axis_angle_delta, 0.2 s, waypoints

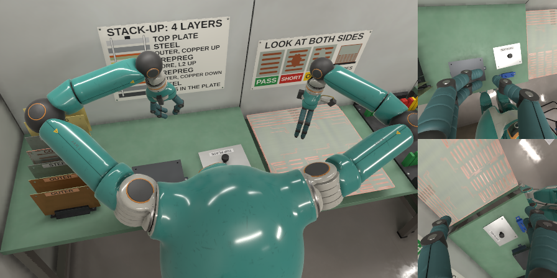R 393 -344 272, 1 1 -100, -91 42 -1, 126, tips 0 -75 146, 12 74 147, -12 74 147. L 388 141 367, 21 -18 -96, -11 -98 16, 16, tips 0 17 146, 12 -16 147, -12 -16 147. Base. Camera -394 135 1115, 65 -11 -75, -13 -99 3

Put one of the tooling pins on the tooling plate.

right position: 0.0 0.0 -0.1; rotation: 0.30 0.95 0.11 0.1; index: 0.0 0.0 0.0; middle: 0.0 0.0 0.0
left position: -0.2 -2.0 -4.1; rotation: 0.30 -0.04 -0.95 17.3; gripper: 1.7; thumb: 0.0 0.1 0.0; index: 0.0 0.0 0.0; middle: 0.0 0.0 0.0
